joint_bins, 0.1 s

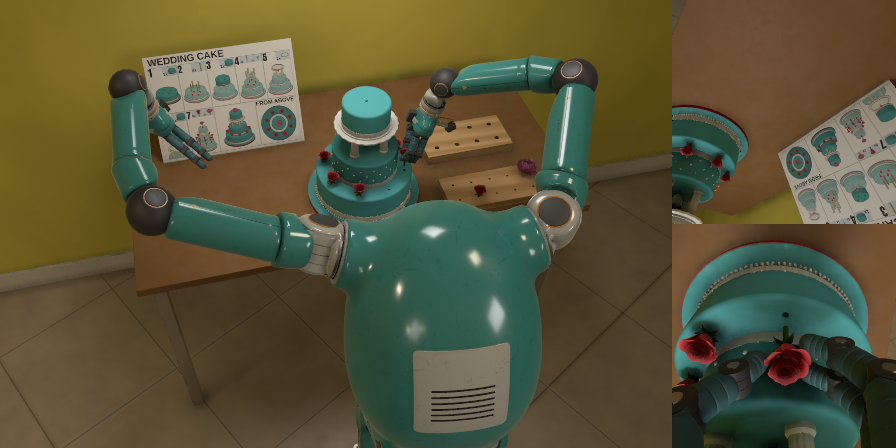R joints 138 55 -109 100 -59 51 65, 521 -28 882, 3 31 -95, -100 8 0, 22, tips 0 -20 145, 12 19 147, -12 19 146. L joints 90 119 -56 83 -55 87 42, 450 540 1026, 25 -24 -94, 69 72 0, 126, tips 0 102 126, 12 -101 129, -12 -102 128. Torso joints 371. Base. Camera -754 281 2104, 65 -6 -76, -10 -99 0

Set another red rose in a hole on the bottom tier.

127 128 128 128 127 127 128 16 128 128 128 128 128 128 128 128 128 128 128 128 128 128 128 128 255 128 128 128 128 128 128 128 128 128 128 128 128 128
